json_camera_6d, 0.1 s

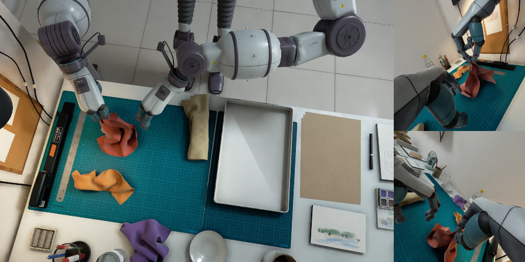R -295 -57 923, 3 41 91, 31 86 -40, 0, tips 22 47 152, 25 67 154, 9 56 78. L -157 -66 995, -27 31 91, 53 -74 41, 56, tips 22 -20 153, 30 -96 155, 5 -97 154. Base. Camera 1038, 1 -29 -96
{"right": {"position": [-0.295, -0.057, 0.923], "rotation": [0.951, -0.294, 0.099, 0.309, 0.864, -0.398], "gripper": 0.000, "thumb": [0.022, 0.047, 0.152], "index": [0.025, 0.067, 0.154], "middle": [0.009, 0.056, 0.078]}, "left": {"position": [-0.157, -0.066, 0.995], "rotation": [-0.801, -0.597, -0.032, 0.535, -0.739, 0.409], "gripper": 0.056, "thumb": [0.022, -0.020, 0.153], "index": [0.030, -0.096, 0.155], "middle": [0.005, -0.097, 0.154]}, "base": [0.000, 0.000, 0.000]}

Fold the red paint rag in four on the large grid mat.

{"right": {"position": [-0.290, -0.054, 0.899], "rotation": [0.972, -0.230, 0.052, 0.229, 0.870, -0.436], "gripper": 0.000, "thumb": [0.022, 0.054, 0.150], "index": [0.026, 0.061, 0.152], "middle": [0.009, 0.055, 0.079]}, "left": {"position": [-0.157, -0.065, 0.995], "rotation": [-0.801, -0.597, -0.032, 0.535, -0.739, 0.409], "gripper": 0.056, "thumb": [0.021, -0.021, 0.153], "index": [0.030, -0.096, 0.155], "middle": [0.005, -0.097, 0.154]}, "base": [0.000, 0.000, 0.000]}
